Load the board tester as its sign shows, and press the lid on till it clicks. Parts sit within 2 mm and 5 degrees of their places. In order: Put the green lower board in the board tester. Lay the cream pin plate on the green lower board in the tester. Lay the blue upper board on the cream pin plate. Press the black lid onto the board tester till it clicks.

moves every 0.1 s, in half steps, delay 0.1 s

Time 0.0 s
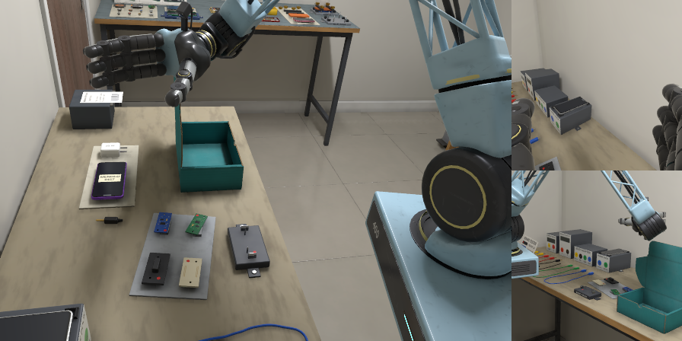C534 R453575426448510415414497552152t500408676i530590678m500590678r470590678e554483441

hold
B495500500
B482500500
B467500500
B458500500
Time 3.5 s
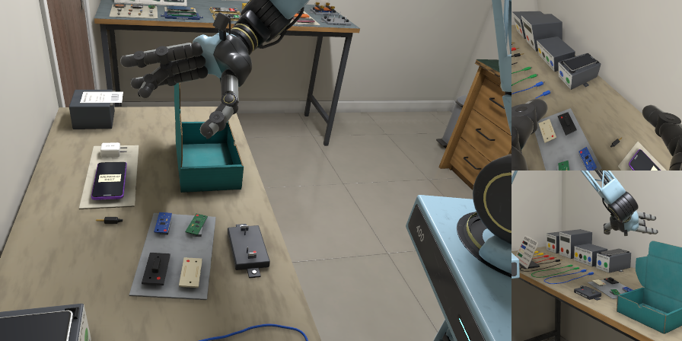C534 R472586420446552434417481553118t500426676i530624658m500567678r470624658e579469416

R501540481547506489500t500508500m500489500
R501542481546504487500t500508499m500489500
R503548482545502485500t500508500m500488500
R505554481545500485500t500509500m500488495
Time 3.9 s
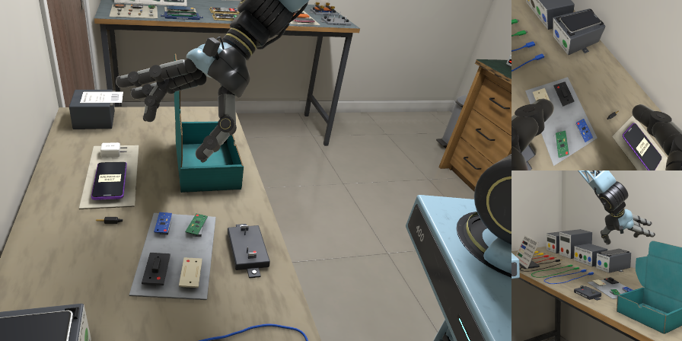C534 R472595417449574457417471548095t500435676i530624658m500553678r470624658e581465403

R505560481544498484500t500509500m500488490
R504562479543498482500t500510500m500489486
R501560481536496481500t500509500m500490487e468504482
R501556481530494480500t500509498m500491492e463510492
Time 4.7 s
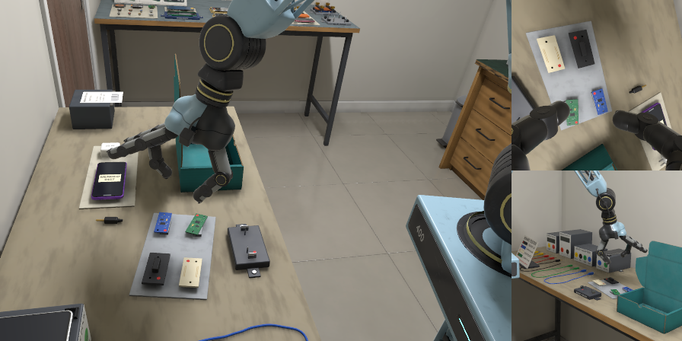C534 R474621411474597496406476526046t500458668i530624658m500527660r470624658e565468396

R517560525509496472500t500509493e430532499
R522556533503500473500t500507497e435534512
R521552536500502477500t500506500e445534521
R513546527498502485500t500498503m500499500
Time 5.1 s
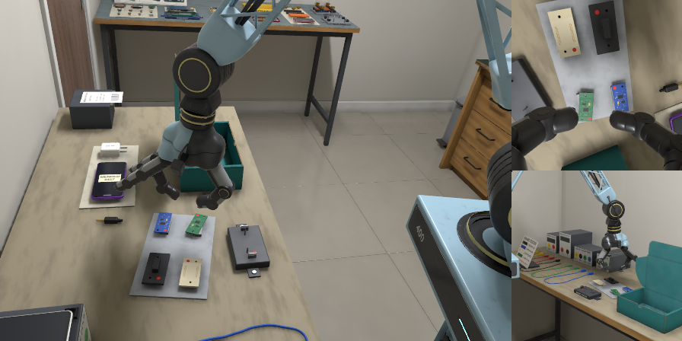C534 R478634417494600500403494524033t500469657i530624658m500525660r470624658e551475398

R509538516499502491500t500504501
R504526507
R503516501
R502506499t500502499
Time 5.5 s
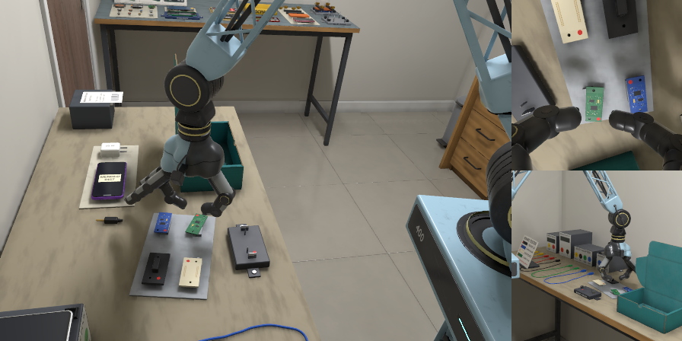C534 R480641420500600500403500525029t500472659i530624658m500524660r470624658e546479400

Rm500501500
R500500500
hold
R500502500
R501510502
R502520503
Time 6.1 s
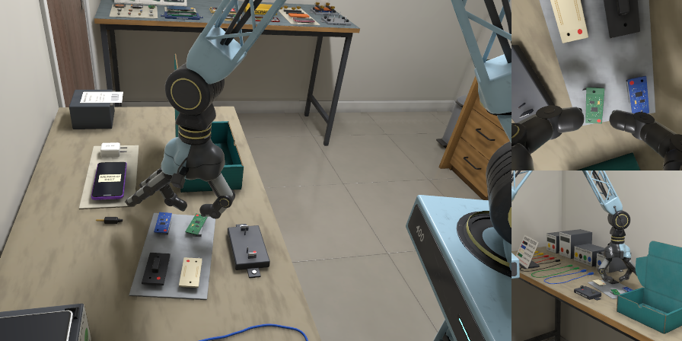C534 R480642420500600500403500525028t500473658i530624658m500525660r470624658e545480401

R504534507499500503500
R505540509
R502538508
R500530504
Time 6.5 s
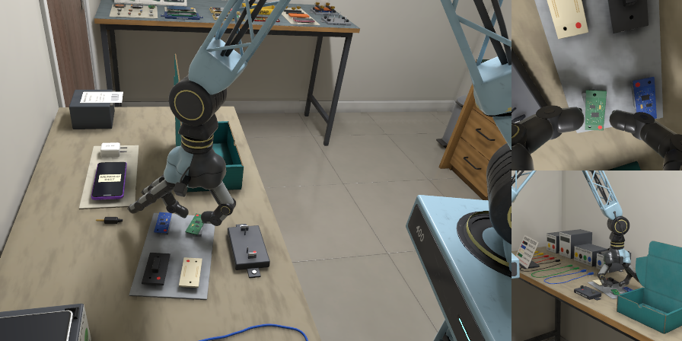C534 R481649422499600500403499525028t500473658i530624658m500525660r470624658e541483404

R500520500
R502512499
R500506500
hold
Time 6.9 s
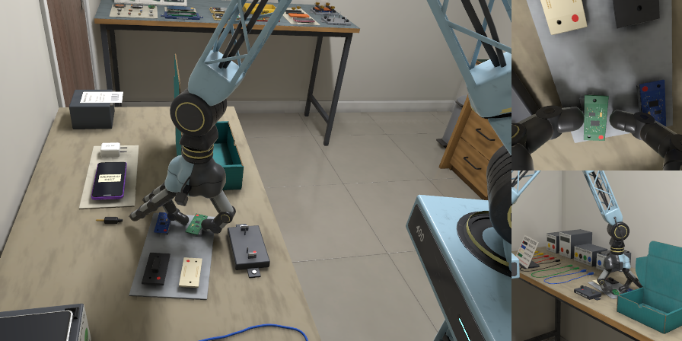C534 R481653422499600500403499525028t500474657i530624658m500525660r470624658e539485404

hold
Rt500500501m500499500
Rt500504501m500495500
R500502500
Rm500495500
Rt500503501m500495500
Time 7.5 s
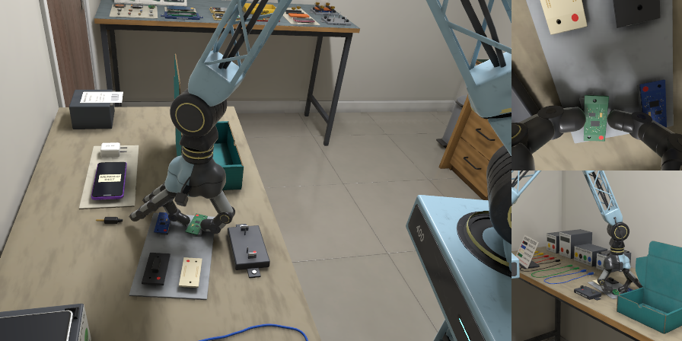C534 R481653422499600500403499525021t500477657i530624658m500521660r470624658e539485404

Rt500499500m500498499
Rt500501499i500498501m500495497r500498501
Ri500495504r500495504
Rt500503499i500495504m500495498r500495504
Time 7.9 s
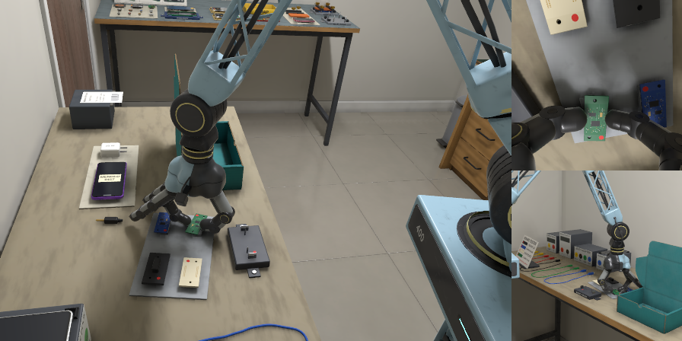C534 R481653422499600500403499525020t500476657i530621660m500520660r470621660e539485404

R500496500t500502499i500498502r500498502
R500486500i500500499r500500499
R502470492499504503500t500503499i500501499r500501499
R504456484501512506500i500499500r500499500
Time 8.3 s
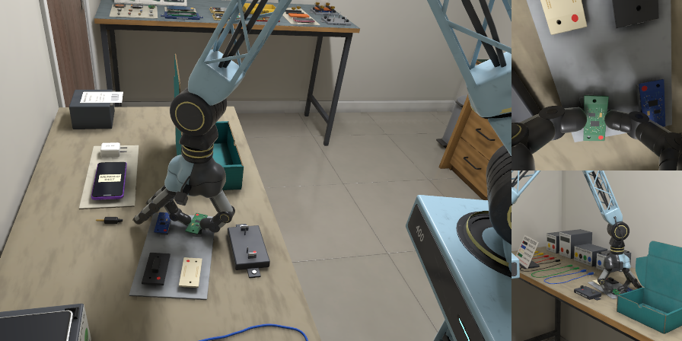C534 R481651422499600500403499525020t500476657i530615665m500519660r470615665e542483403

R508456465503528510500i500494504r500494504
R511464447504544514500
R516472440501554518500i500494504r500494504
R519478445498562517500
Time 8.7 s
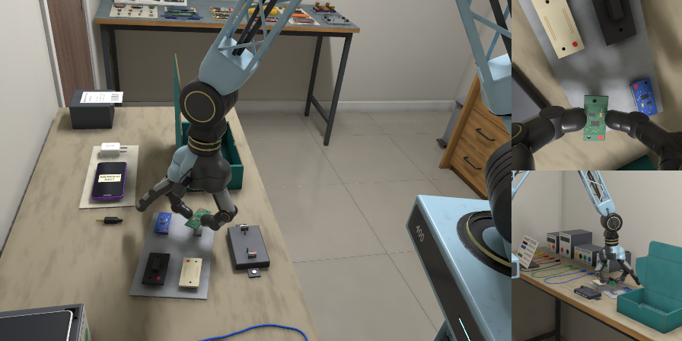C534 R483642412488599504416488553020t500477657i530610668m500519660r470610668e550475391

R520482451496566516500
R521486460490570515500
R525486471486576513500
R528488484483578510500
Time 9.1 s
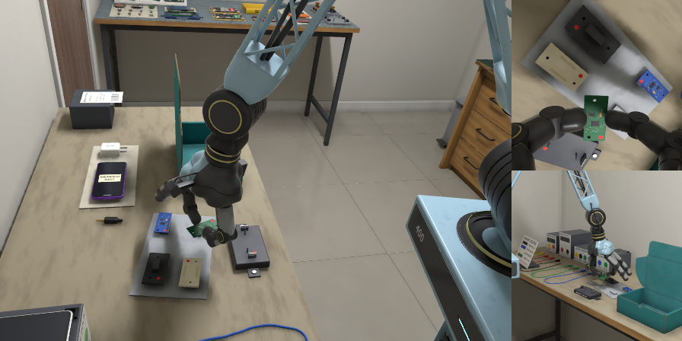C534 R487638403480598506457485589020t500477657i530608669m500519660r470608669e556470380

R529490490482578508500
R530492499480580505500
R530494503480580502500
R532498507481580499500
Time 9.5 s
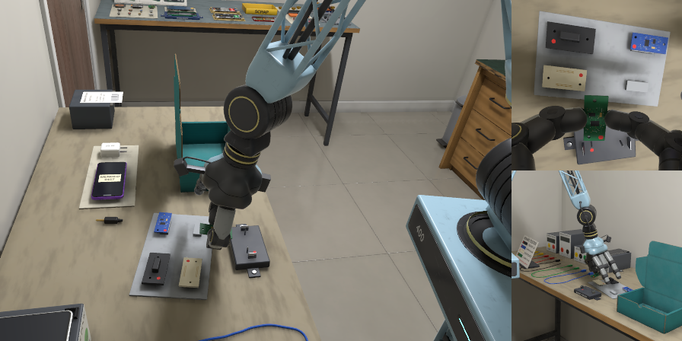C534 R494637402479598505516498599020t500477657i530608670m500519660r470608670e560468376

R533500509483580498500
R534500515484578496500
R536502518483578491500
R538504522485578486500
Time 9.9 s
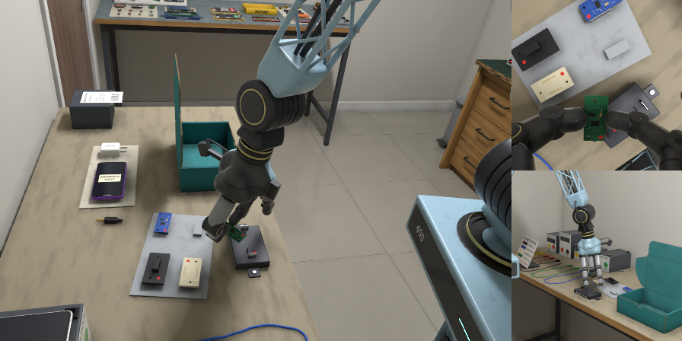C534 R500636405483598504563508577020t500477657i530608670m500519660r470608670e561468371

R536508525487576482500
R531516526492568482500
R528526523494556482500
R518532515496534489500
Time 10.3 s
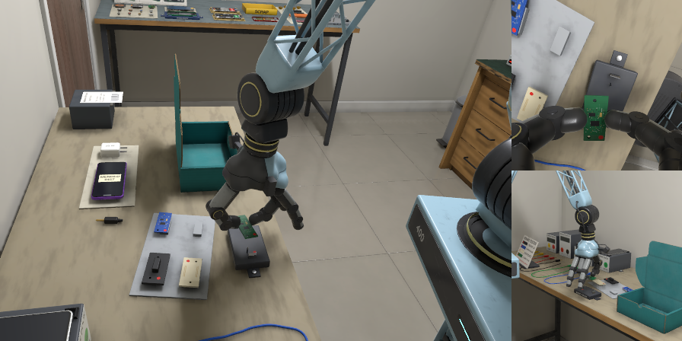C534 R508639410496600501595503532019t500477657i530608670m500519660r470608670e552473364

R509530507499516494500
R504518502
hold
R500500500500500500500
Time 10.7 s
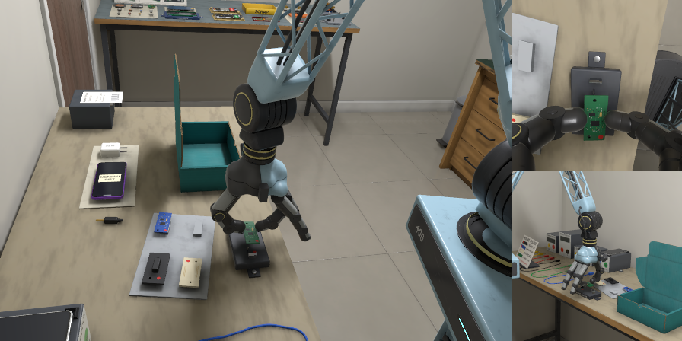C534 R510644411500600500598500521019t500477657i530608670m500519660r470608670e547476364

hold
hold
hold
R500502500501500497500
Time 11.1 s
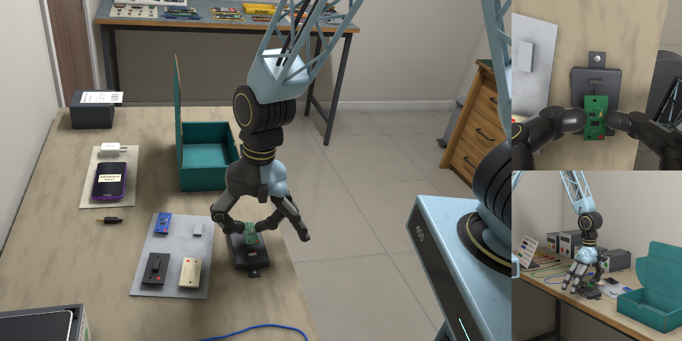C534 R510644411500600500598500520019t500477657i530608670m500519660r470608670e547476364

R498506501502500496500
R497512502503500494500
R497516502504500491500
R498518501
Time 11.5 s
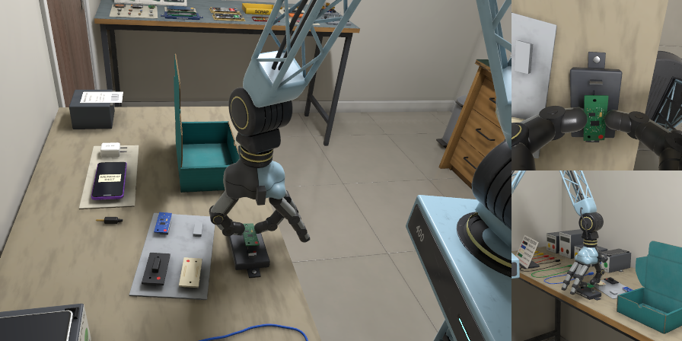C534 R509646412505600502598495520019t500477657i530608670m500519660r470608670e542479361

R500518500
R501516502
R500514500
R500512500
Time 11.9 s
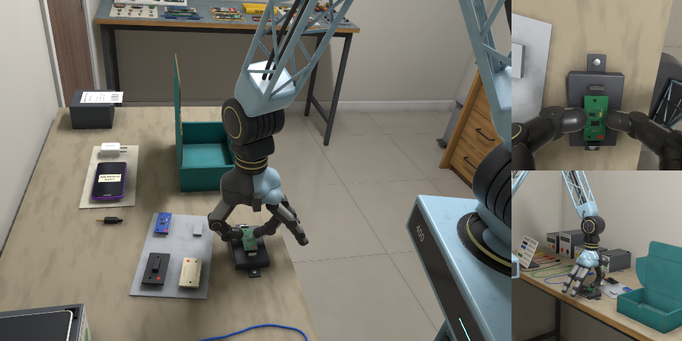C534 R509650411506600502598494520019t500477657i530608670m500519660r470608670e539481361

R500508500
R500504500
hold
hold
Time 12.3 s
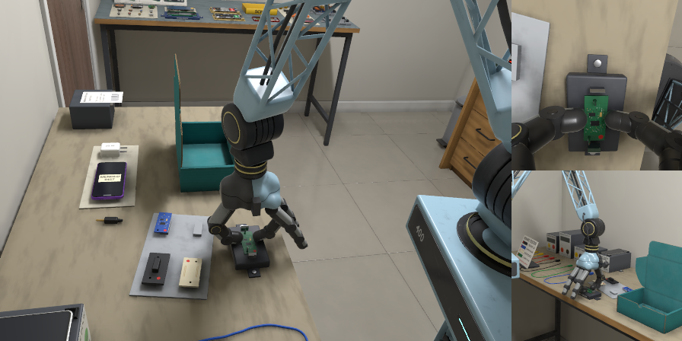C534 R509651411506600502598494520019t500477657i530608670m500519660r470608670e538482362

Rt500501499m500498499
Rt500500499m500499500
R500498500t500499500m500501500
R500496500
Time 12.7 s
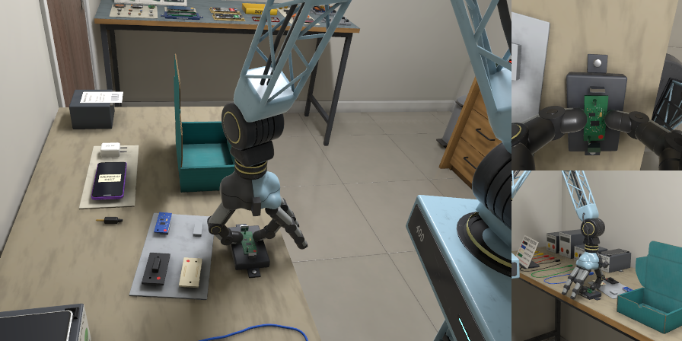C534 R509651411506600502598494520020t500476657i530608670m500520660r470608670e538482362

R500488500t500498500m500502500
R500480500t500497500i500504497m500504500r500504497
R498464497499490503500t500494501i500510493m500507500r500510493
R495454491501476506500t500494501i500513491m500507500r500513491
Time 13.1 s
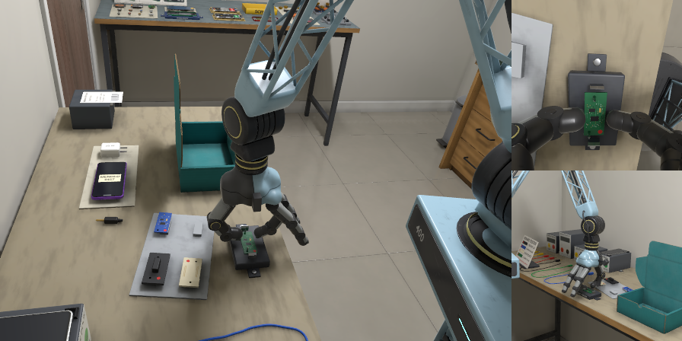C534 R509646411505600502597494523027t500474657i530612667m500524660r470612667e542479361

R489454485503456512500i500511492r500511492
R482464478505440516500i500507494r500507494
R480474477505428516500t500499500
R480482474506424515500i500503497r500503497
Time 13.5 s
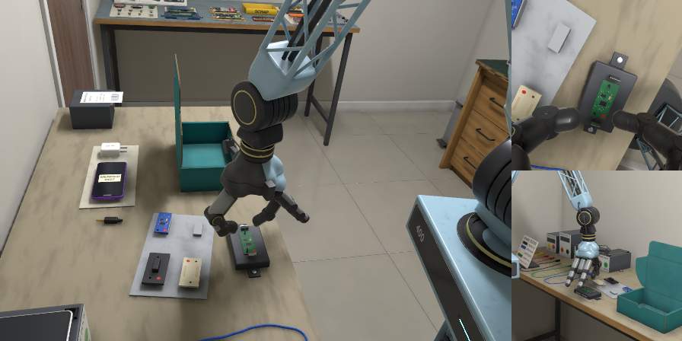C534 R506638407494600505579502561036t500469658i530621661m500528660r470621660e556470365

R478486474510422513500i500505496r500505496
R478488474512422512500r500503497
R478492474512422509500r500503497
R477494476515422505500i500501499
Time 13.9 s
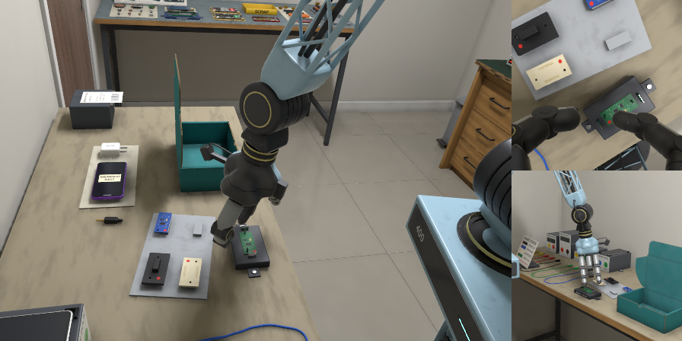C534 R501636402482598505532500595036t500469658i530625657m500528660r470623658e563467372

R476496475514422501500
R475498473514424501500
R476500475513424499500
R474502476512422497500
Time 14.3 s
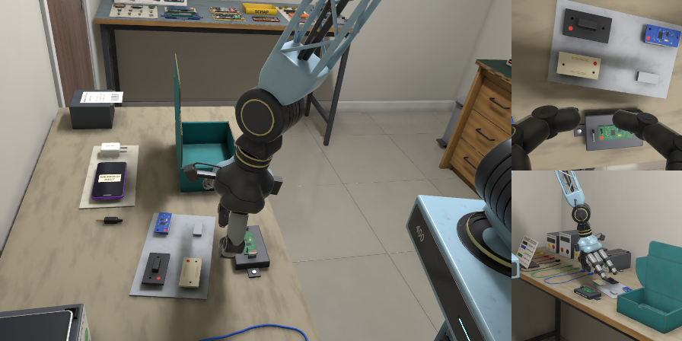C534 R495636395479598505467488594036t500469658i530625657m500528660r470624657e563467375

R473504474514422496500
R474504476513422495500
R473506474512422493500
R473510474510424489500
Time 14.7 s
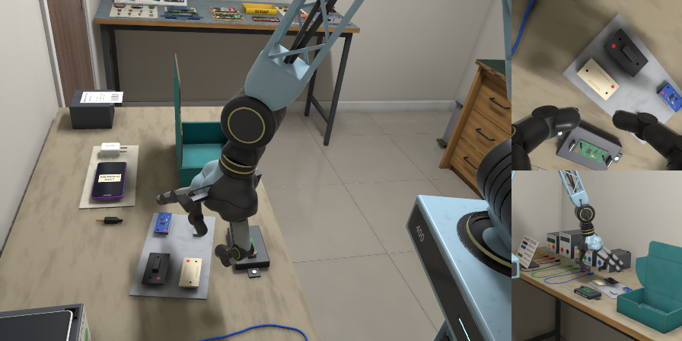C534 R490637390481598503424484563036t500469658i530625657m500528660r470624657e560469378

R471516475509424488500
R472520477509426488500
R476530479505436488500e454526529
R482536481501450490500e451530531
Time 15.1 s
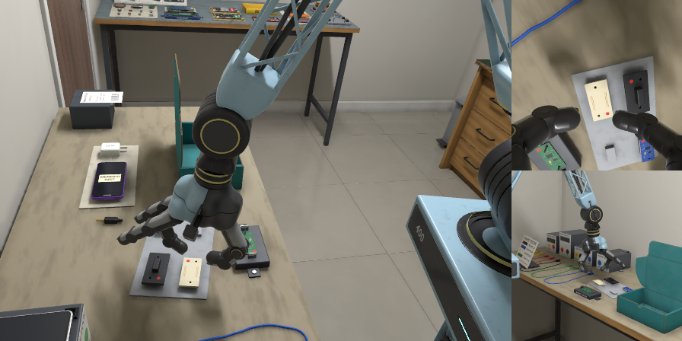C534 R484641385490599501401489513036t500469658i530625657m500528660r470624657e551473382

R488536491501470495500e461524521
R495528496501488497500e473518509
R499514498e488508503
R500504500498500501500
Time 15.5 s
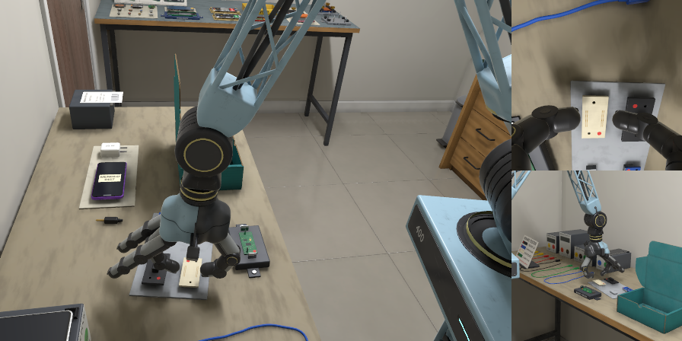C534 R482647384493600500400493499036t500469658i530625657m500528660r470624657e545477385

hold
hold
R501506502
R501512502
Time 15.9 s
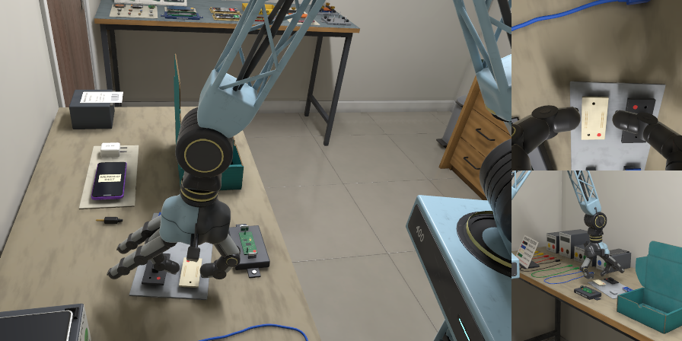C534 R482648384492600499400492499036t500469658i530625657m500528660r470624657e544478385

R501518502501502502500
R500520500
R500518500
R500514500
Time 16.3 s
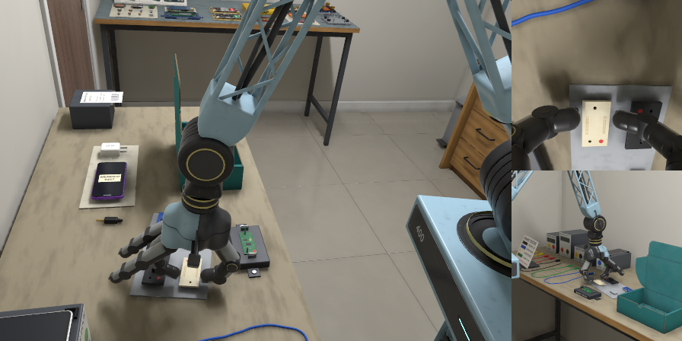C534 R483652384492600500400492500036t500469658i530625657m500528660r470624657e541480385

R500508500
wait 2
Rt500502500m500498500
Rt500505500m500495500
Rt500505500m500495500
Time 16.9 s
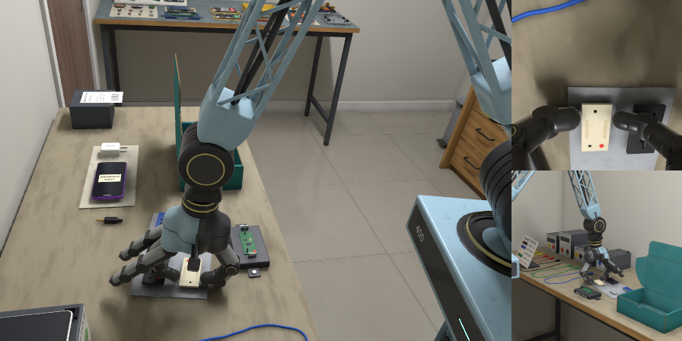C534 R483653384492600500400492500031t500472658i530625657m500525660r470624657e540480385

Rt500504500m500495500
Rt500499500m500499500
Rt500501499i500498502m500494497r500498502
R500500500i500495504r500495505
R500494500t500503498i500495504m500494497r500493506
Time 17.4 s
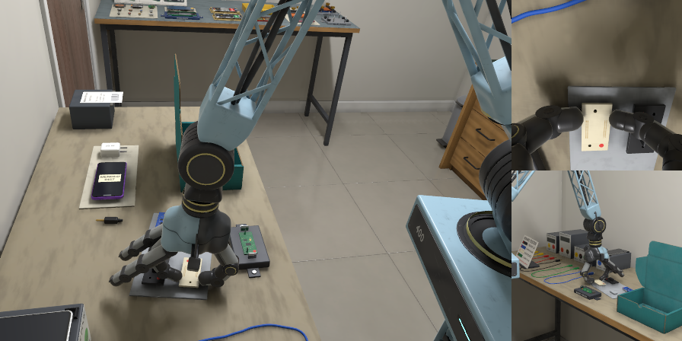C534 R483653384492600500400492500028t500472658i530623659m500524660r470623659e540480385

R500484500i500495504m500493498
R498468504499506503500t500504498i500492506m500493497r500496503
R494454506499516505500t500505498i500492506m500492497r500495504
R488450514497538511500t500506498i500492506m500491496r500494505
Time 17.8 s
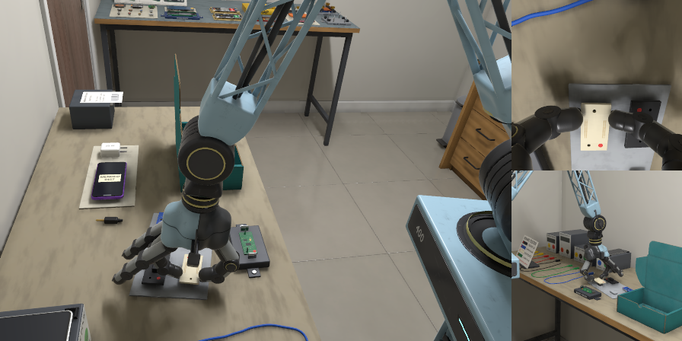C534 R482648385490600500401490503028t500472658i530616664m500523660r470617663e546476384

R484458521496558516500i500493505m500490496r500494504
R490468527492570518500t500507497i500494504m500489495r500497502
R501476530489574516500
R514482531486578513500t500508497i500496502m500488495r500496503
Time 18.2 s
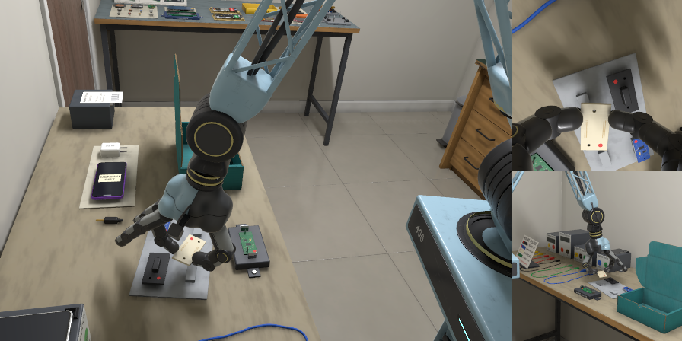C534 R480640389479598502413481546028t500472658i530608670m500523660r470611668e553472380

R525486531483578507500t500509496i500496502m500487494r500495503
R534488531483578503500i500495503m500486494
R542490531482578501500t500509496i500494503m500485493r500497502
R542494529482578501500i500494503r500495503
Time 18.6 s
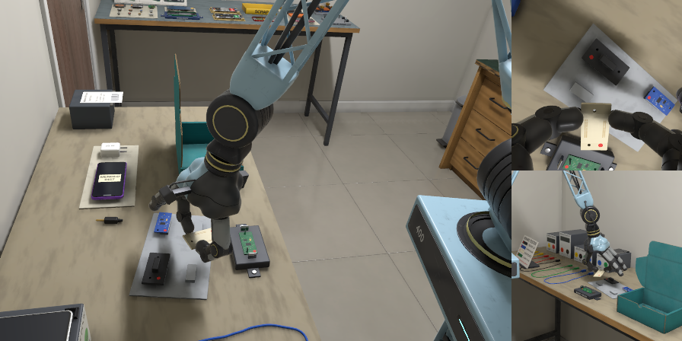C534 R486636397476597504462487592028t500472658i530602673m500523660r470606671e559469378

R543496530484578500500
R541500530484578500500i500496502r500497501
R538504529484578500500i500496501r500498501
R533504529484578500500i500497501r500497501
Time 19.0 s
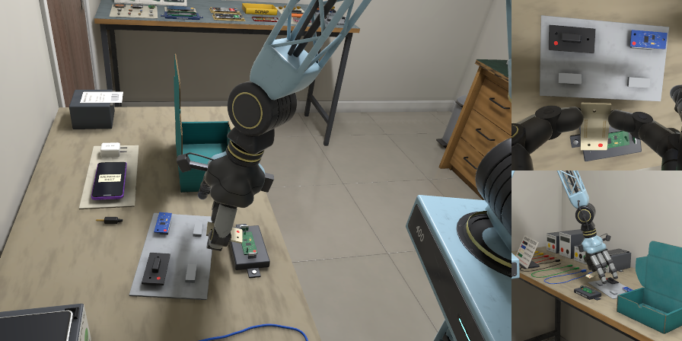C534 R495636403478597505521500598028t500472658i530596676m500523660r470601673e562468376

R532504530485578497500r500496502
R531506528484578493500
R530508527484576489500r500497501
R530510527485576486500
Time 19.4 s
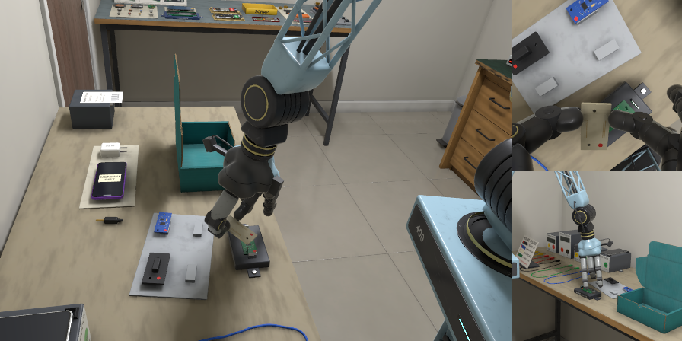C534 R501637409483599504567508574028t500472658i530595676m500523660r470598675e559469372

R528512528488574484500r500497501
R524522525492564482500
R518530519493552483500
R513532511497532490500
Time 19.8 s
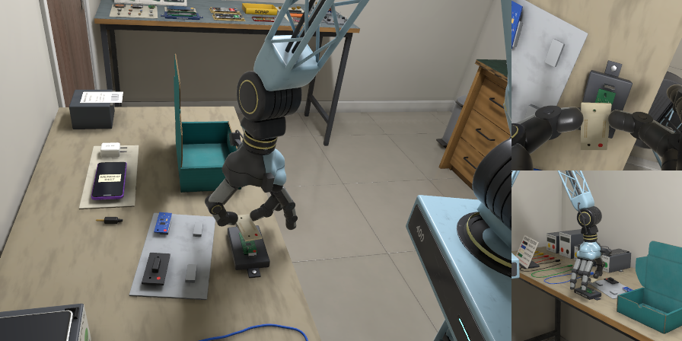C534 R507641414497600501595503531028t500472658i530595676m500523660r470595676e549474366

R507526505500514496500
R504514502501504497500
hold
R500500500
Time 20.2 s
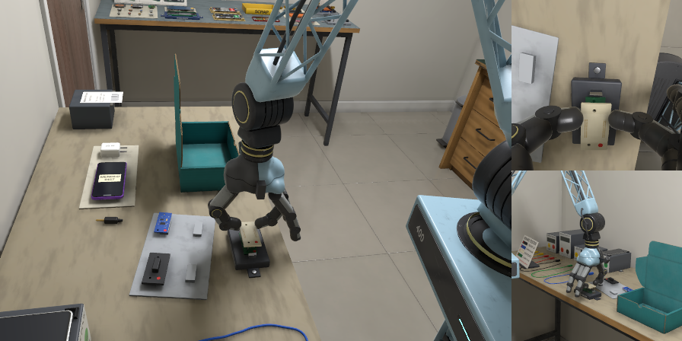C534 R509645415500600500598500520028t500472658i530595676m500523660r470595676e544477366

hold
hold
R500504500
R499506498
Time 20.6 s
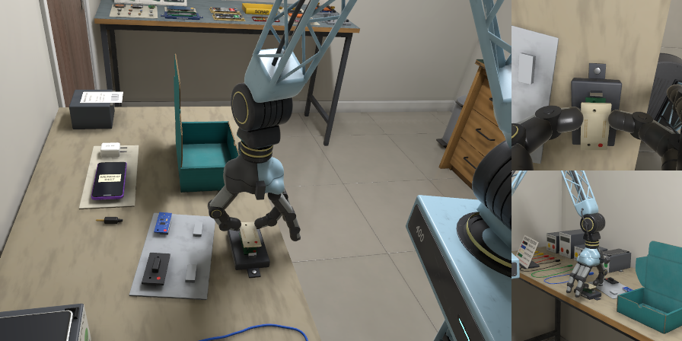C534 R509645415500600500598500520028t500472658i530595676m500523660r470595676e544477366

R499510498
R500514500
R500516500
R500516500
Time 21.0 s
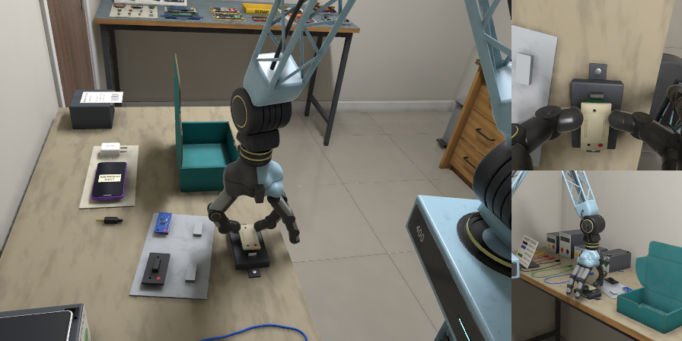C534 R509648415500600500598500520028t500472658i530595676m500523660r470595676e542479367

R500512500
R500508500
R500504500
hold
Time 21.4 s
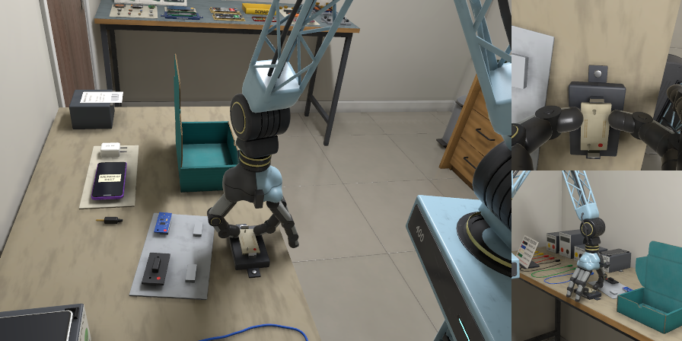C534 R509650415500600500598500520028t500472658i530595676m500523660r470595676e540480368

hold
Rt500505498m500492497
R500498500t500499500m500499500
Rm500501500
R500496500
R500490500t500498500m500502500
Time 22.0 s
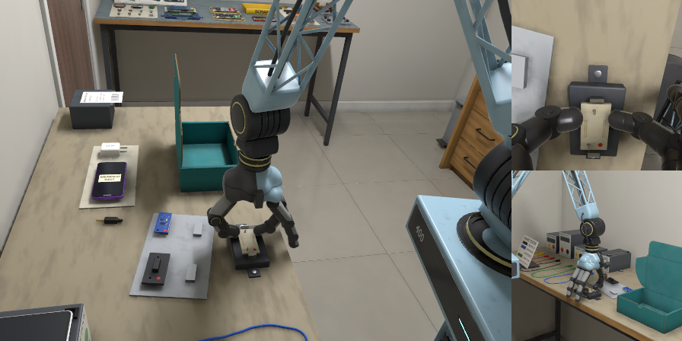C534 R509650415500600500598500520028t500472658i530595676m500523660r470595676e540480368

R500482500t500497500i500514493m500505500r500515492
R496466498t500498500i500517491m500504500r500517491
R486452496i500517490r500519488
R459446489500502496500i500516489r500516489
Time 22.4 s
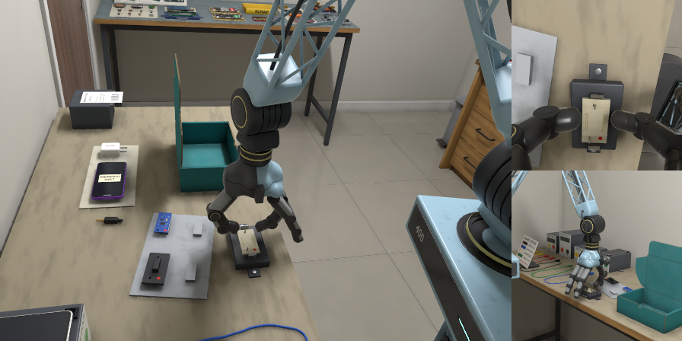C534 R508644414500600500598500520035t500470658i530608669m500528661r470609669e546476365

R429450481500504493500i500513490r500513490
R402464479501506490500i500509493
R389480481501506490500i500505496r500503497
R380496494502506487500r500504496
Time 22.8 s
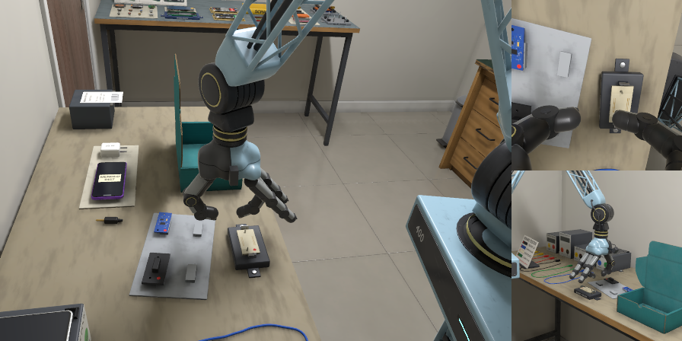C534 R489634410506600501598494516035t500469658i530624658m500528661r470621660e540481354

R381510507500506488500
R392522526500510496500
R412532544499514503500
R449544548499516510500i500501499
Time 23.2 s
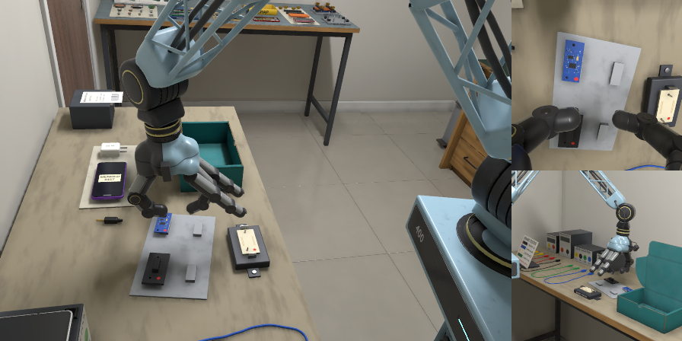C534 R468637414512599501599488510036t500469658i530624658m500528661r470622660e523497353

R482554541500516516500
R501544525501512513500
R504530511
Ri500502498
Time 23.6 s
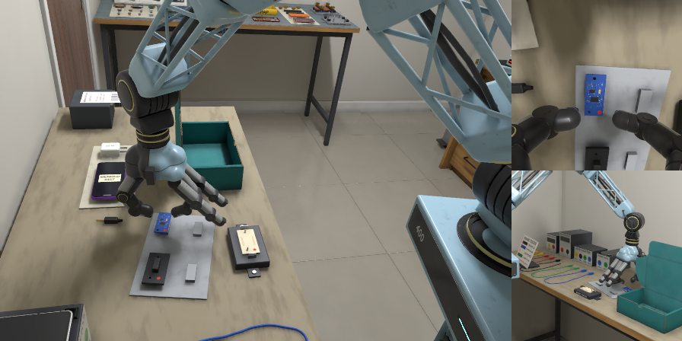C534 R464647421505600500600495501035t500469658i530623658m500528661r470622660e518500358

R503504501
hold
hold
R499506505t500502500i500502498m500498500r500503497
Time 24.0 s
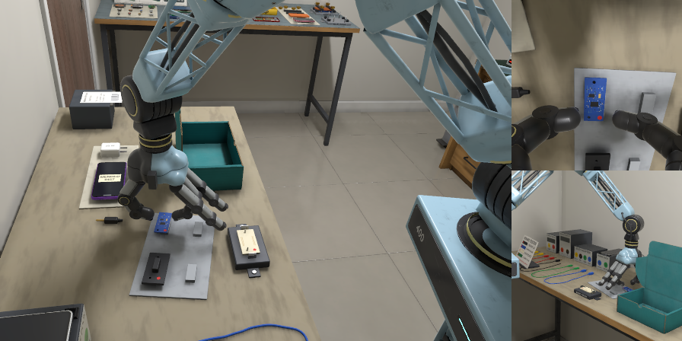C534 R464648421505600500600495501035t500469658i530623659m500528661r470622660e518500358

R499510510501500497500t500501499m500498499
R499518510t500504498i500500499m500494497r500501499
R499522505t500503500i500502498m500498500r500504497
R499520503499500498500t500502500m500497499r500503497
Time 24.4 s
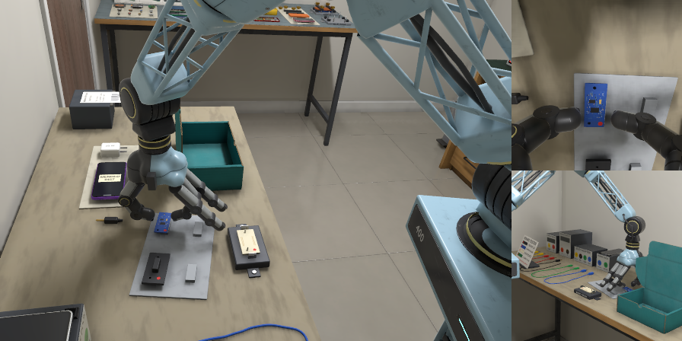C534 R464651422506600500600494501030t500472657i530620661m500524659r470620661e516503359

R498514501t500504499i500501499m500493498r500499500
Rt500501501i500504496m500500501r500502498
Ri500505496
Rt500499501i500505496m500504502
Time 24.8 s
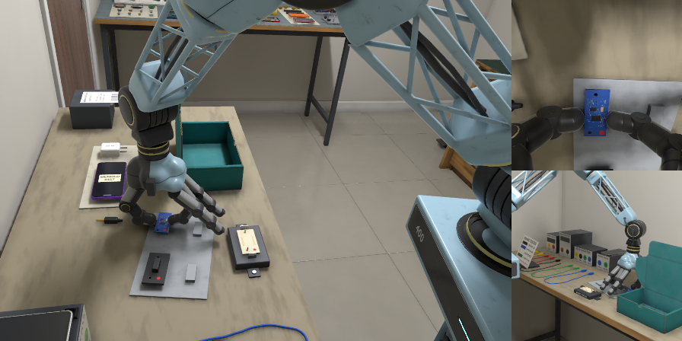C534 R464653423507600500600493501025t500474658i530620661m500522660r470623658e514505360

Ri500505496
Rt500502500m500498500
Rt500506500m500495500
Rm500495500
